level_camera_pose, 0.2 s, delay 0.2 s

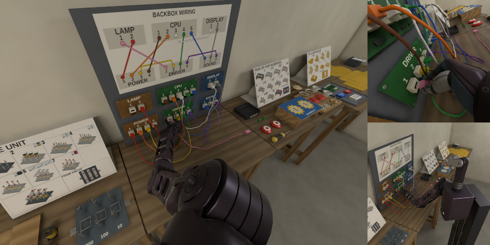R -64 611 655, -43 47 77, 90 15 41, 7, tips 9 25 107, 12 52 107, 5 38 53, -9 36 47, -19 35 43. Base. Head -65 43. Camera 1578, 0 68 73, 100 0 0
R484653414457547577590515541007t500500500i500500500m500500500r500500500l500500500 B500500500 E500500

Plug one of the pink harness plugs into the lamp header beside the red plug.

R483652413457547577590515541000t504522494i503480494
